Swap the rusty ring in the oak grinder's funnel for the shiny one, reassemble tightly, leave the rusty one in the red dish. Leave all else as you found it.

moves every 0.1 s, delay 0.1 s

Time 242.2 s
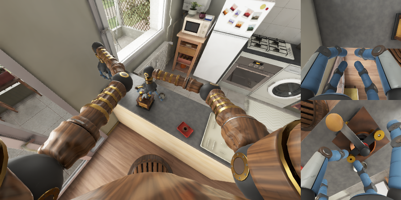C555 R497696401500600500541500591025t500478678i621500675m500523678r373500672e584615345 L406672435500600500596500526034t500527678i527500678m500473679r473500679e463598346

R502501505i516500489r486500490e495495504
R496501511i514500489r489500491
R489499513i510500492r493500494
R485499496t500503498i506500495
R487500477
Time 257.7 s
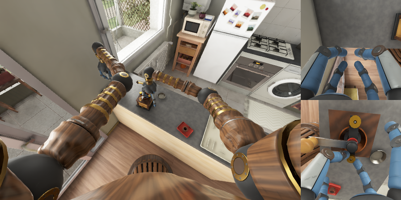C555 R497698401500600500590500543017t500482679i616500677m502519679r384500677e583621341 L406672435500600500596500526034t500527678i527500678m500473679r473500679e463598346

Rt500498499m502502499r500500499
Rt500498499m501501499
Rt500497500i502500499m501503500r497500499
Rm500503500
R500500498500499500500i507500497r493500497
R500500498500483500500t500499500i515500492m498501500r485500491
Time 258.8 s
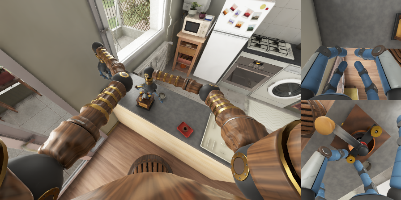C555 R497698401500600500546500589028t500477678i638500664m501524679r361500664e584615344 L406672435500600500596500526034t500527678i527500678m500473679r473500679e463598346

Ri504500497
Rr498500498
hold
Rt500504500m500496500
hold
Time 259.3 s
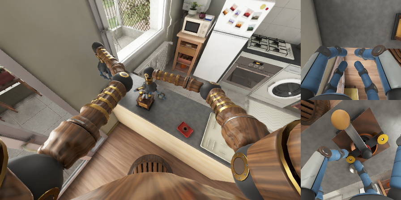C555 R497698401500600500529500596028t500476678i646500658m500524679r355500658e584614345 L406672435500600500596500526034t500527678i527500678m500473679r473500679e463598346

Rt500504500m500495500
Rt500504500m500495500
Rt500499500m500498500
Rt500507496i498500501m500488493r502500502
Rt500516490i495500504m500476484r506500505
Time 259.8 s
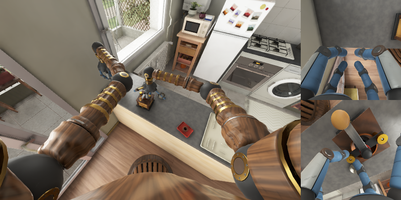C555 R497697401500600500530500595020t500480679i646500658m500520680r354500658e584614345 L406672435500600500596500526034t500527678i527500678m500473679r473500679e463598346

Rt500524485i493500506m500466476r508500506
R500498498500505500500i492500506m500468477r508500506
R500498498500516500500i492500506r508500506e496502500
R500498499500524500500i492500506r508500505
R500498499500526500500i492500505r508500505
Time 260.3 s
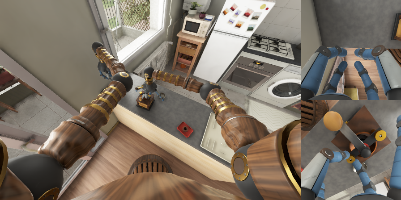C555 R497698401500600499549501587016t500482678i634500667m501518678r367500667e584615344 L406672435500600500596500526034t500527678i527500678m500473679r473500679e463598346

R499498499500527500500i492500505m499468477r508500505
R500498498500527500500i492500505r508500504e495506497
R500498498501526500500i492500505r507500504
R499498498501526500500i492500504r507500504
R500498498500521500500
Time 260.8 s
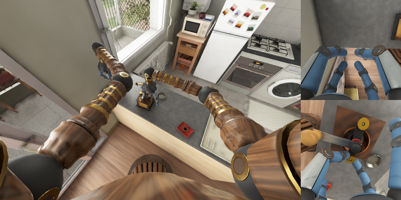C555 R497698401500600500583500556016t500483678i623500674m500518678r377500673e583619342 L406672435500600500596500526034t500527678i527500678m500473679r473500679e463598346

R500498498500510500500r505500503
R499498499i496500502m496468477r505500503
hold
hold
Rt500513493i500500499m497481489r500500499
R499498499500501500500t500501499i502500499m500498499r498500499
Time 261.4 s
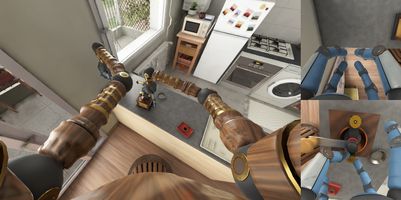C555 R497698401500600500590500544016t500482678i616500677m503518678r384500677e583622341 L406672435500600500596500526034t500527678i527500678m500473679r473500679e463598346

Rt500499500m500501500r498500499
Rt500498500m501501500
R500499499t500498499m501501499
Rt500498500m501501499
hold
hold
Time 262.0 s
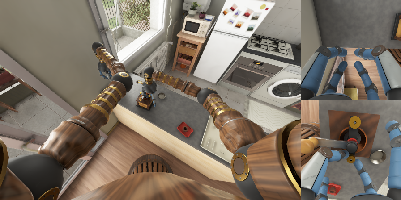C555 R497698401500600500590500543023t500479678i618500676m503521678r383500676e583622341 L406672435500600500596500526034t500527678i527500678m500473679r473500679e463598346

R500499499500490500500e499493505
R500499499500471500500t500499500i510500494m499501500r489500495
R500499498500457500500i512500494r488500494e500484509
R500499498500452500500m499501500
R501499499500455500500e500485508
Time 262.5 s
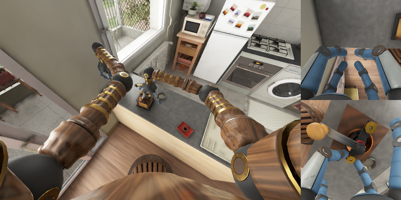C555 R497698401500600500560500580025t500478678i628500671m502523678r373500672e584617343 L406672435500600500596500526034t500527678i527500678m500473679r473500679e463598346

R500499499500472501500t500499500i506500496m499501500r493500495
Rt500499501i510500492r489500492
R500499498500499500500t500499501i511500491m498501501r488500491
Rt500499501i510500492r490500492
Ri507500494r493500494
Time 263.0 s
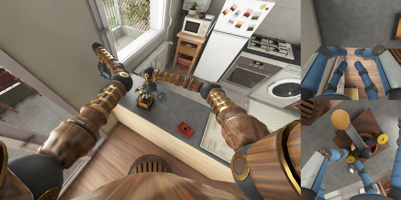C555 R497698401500600500529500596028t500476679i641500661m500524679r359500662e585613345 L406672435500600500596500526034t500527678i527500678m500473679r473500679e463598346

hold
Rt500505500i503500498m500495500r497500498
hold
Rt500506500m500494500
Rm500494500
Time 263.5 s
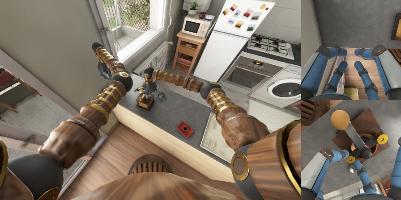C555 R497698401500600500530500596021t500480679i646500657m500521679r354500657e585613345 L406672435500600500596500526034t500527678i527500678m500473679r473500679e463598346

Rt500505497i499500501m500492496
Rt500514491i496500503m500479487r504500503
Rt500522485i493500506m500468477r507500506
Rt500524484i492500506m500466475r508500506
R500498499500506500500t500524485i492500506r508500506
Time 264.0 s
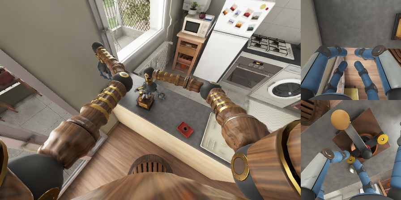C555 R497698401500600500530500596016t500483678i640500663m500518679r360500662e585614345 L406672435500600500596500526034t500527678i527500678m500473679r473500679e463598346

R500498499500517500500i492500506r508500506
R500498499500525500500i492500505m499466476r508500505e495506498
R500498499500527500500i492500505r508500505
R500498498500526500500i492500505r508500505
R500498498500526500500i492500505r508500505e495506498
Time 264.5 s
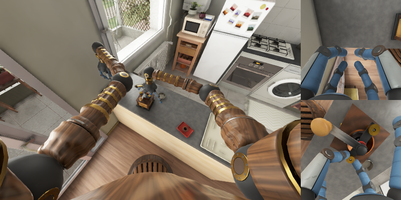C555 R497698401500600499567501575016t500483678i628500671m500518679r372500671e584618343 L406672435500600500596500526034t500527678i527500678m500473679r473500679e463598346

R500498498500526500500i491500505r509500505
R500498498500526500500i492500504r508500504
R500498498500520500500
R500498498501509499500i496500502r505500502
R499499499501502500500
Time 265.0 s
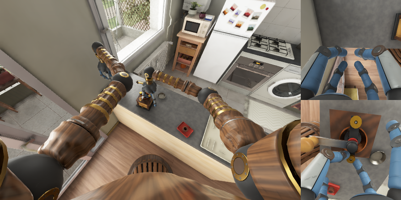C555 R497698401500600499590501544016t500482678i618500676m503518679r382500676e583621341 L406672435500600500596500526034t500527678i527500678m500473679r473500679e463598346

R499499499500500500500
hold
Rt500512493m497481489
Rt500499500m500499500r499500500
Ri501500500m500501500
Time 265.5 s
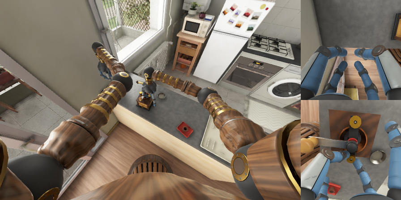C555 R497698401500600500590500544017t500482679i616500677m502519679r384500677e583621341 L406672435500600500596500526034t500527678i527500678m500473679r473500679e463598346

Rt500499500m501501500
Rt500498499m501501499
Rt500497499m501502499r501500500
Rt500497500m501503499
Rm500503499
Ri506500496m499502500r493500496
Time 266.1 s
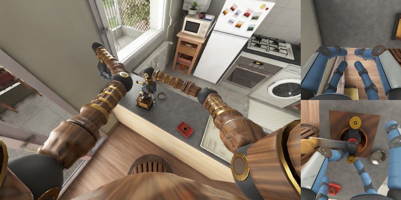C555 R497698401500600500590500544025t500478678i617500677m503523679r384500677e583621341 L406672435500600500596500526034t500527678i527500678m500473679r473500679e463598346

Rt500499500i515500492m498501500r484500491
R501499499500490500500i521500487r483500491e499493504
R501499499500471500500t500499500i519500487r480500487
R500498499500459500500i512500491m499500500r485500489e500485509
R500498499500455500500i509500492r489500492
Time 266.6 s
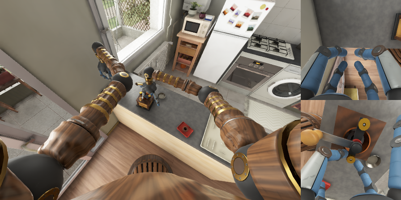C555 R497698401500600500574500568028t500476678i637500665m501524678r363500665e583619342 L406672435500600500596500526034t500527678i527500678m500473679r473500679e463598346

R500499499500455500500i505500496r494500495e499485508
R500499498500455500500i504500496
R500498499500465500500r499500499
R500499498500484501500e497494504
R500499499500496501500
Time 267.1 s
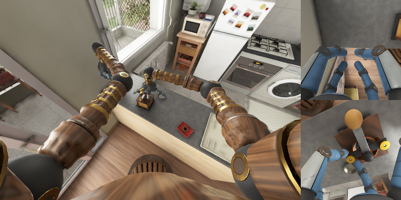C555 R497698401500600500508500600028t500476678i645500658m500524678r354500658e585612346 L406672435500600500596500526034t500527678i527500678m500473679r473500679e463598346

R501499499500500500500
hold
hold
Rt500502500m500498500
Rt500504500m500496500
hold
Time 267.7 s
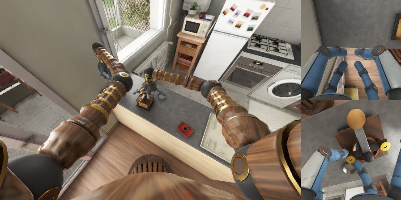C555 R497698401500600500507500600026t500477678i646500657m500523678r354500657e585611346 L406672435500600500596500526034t500527678i527500678m500473679r473500679e463598346

R500499499t500504500m500496500
Rt500504500m500496500
Rt500499500m500498500
Rt500512493i497500503m500482490r503500503
Rt500525483i494500505m500465474r508500506
R500499498500502500500t500534475i492500506m500455461
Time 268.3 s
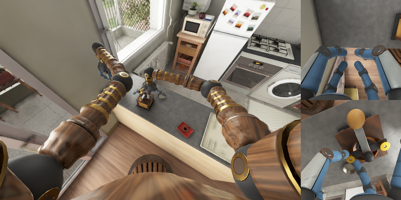C555 R497698401500600500507500600018t500481678i645500658m500519679r354500658e585611346 L406672435500600500596500526034t500527678i527500678m500473679r473500679e463598346

R500498498500512500500t500532476i492500506r508500506
R500498499500522500500i492500506r508500506
R500498499500526500500i492500505m498456463r508500505
R499498499500527500500i492500505r508500505e495506498
R499498499500527500500i492500505r508500505
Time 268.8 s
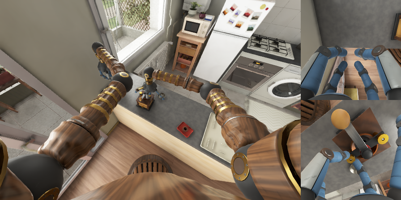C555 R497698401500600499534501594015t500483677i633500667m502517677r368500668e584615345 L406672435500600500596500526034t500527678i527500678m500473679r473500679e463598346

R499498499500527500500t500531477i493500504r508500505
R499498499501527500500i493500504r509500505e495507497
R500498498501527500500i493500504m497456463r509500504
R500498499500527500500
R499498499500525500500i494500503r504500502e494506498
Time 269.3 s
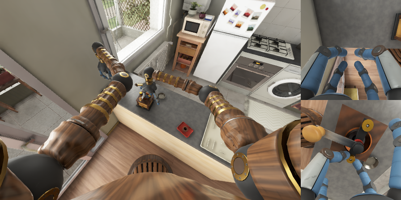C555 R497698401500600500577500564015t500483677i622500673m502517677r380500675e584619342 L406672435500600500596500526034t500527678i527500678m500473679r473500679e463598346

R499498499500516500500
hold
Ri498500501m493456463
R499498500
Rt501524484m496465474
Rt500509495i501500500m498487493
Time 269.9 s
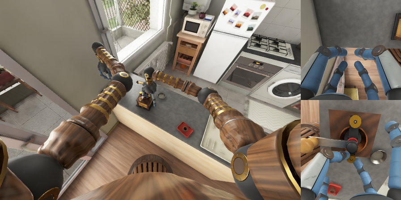C555 R497698401500600499590501543015t500483677i616500677m505518677r384500677e583621342 L406672435500600500596500526034t500527678i527500678m500473679r473500679e463598347

Rt500499500m500501500
Rt500499500m500501500
Rt500498500m500501500
Rt500498499m501501499
Rt500495500i505500497m500504499r494500497
Rt500495501i516500491m498506500r484500491
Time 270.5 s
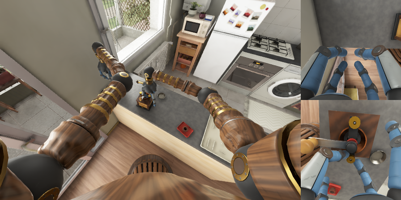C555 R497698401500600499590501543022t500479677i617500676m504521678r384500677e583621341 L406672435500600500596500526034t500527678i527500678m500473679r473500679e463598346

Rt500496501i519500489m497505501r483500491
Rt500498501i519500487m497503501r484500490
R500498498t500498501i514500490m498501501r486500490
R500492498i509500493r488500491
R500484499i505500496
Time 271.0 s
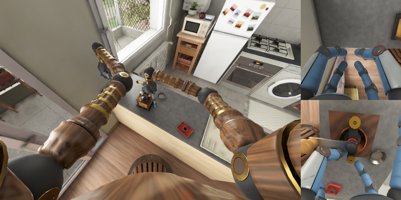C555 R497697401500600499590501543033t500474679i643500660m501526679r361500663e583621342 L406672435500600500596500526034t500527678i527500678m500473679r473500679e463598346

R500476499r496500496
R500469499i502500498e500486509
R497462500r499500499e498481512
R493458501r497500497e493479513
R485457504i503500497r497500497e485478515
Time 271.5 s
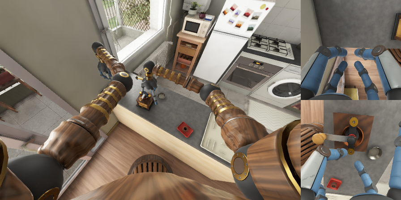C555 R496683401499600500590501543033t500474679i644500660m500527679r358500661e585615344 L406672435500600500596500526034t500527678i527500678m500473679r473500679e463598346

R479459506r495500496e478477516
R477464506e475478515
R479468506r495500496
R485476504i504500496
R490484502
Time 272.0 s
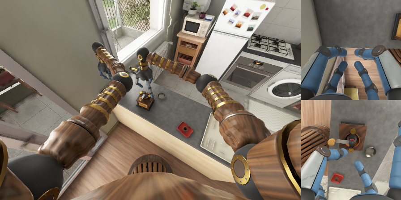C555 R486663405500600499590501543033t500474679i643500660m500527679r355500659e576604351 L406672435500600500596500526034t500527678i527500678m500473679r473500679e463598346

R496492501
R500497499
hold
hold
hold
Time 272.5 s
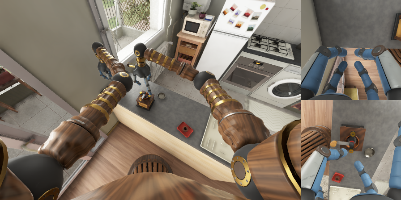C555 R484659406500600499590501543033t500474679i644500660m500527679r354500657e573602353 L406672435500600500596500526034t500527678i527500678m500473679r473500679e463598346

hold
hold
hold
hold
hold
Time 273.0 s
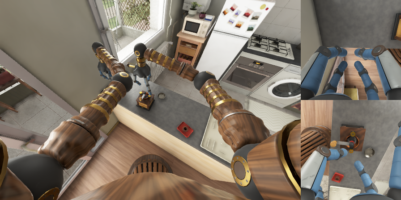C555 R484659406500600499590501543033t500474679i644500660m500527679r354500657e573602353 L406672435500600500596500526034t500527678i527500678m500473679r473500679e463598346

hold
hold
hold
hold
hold
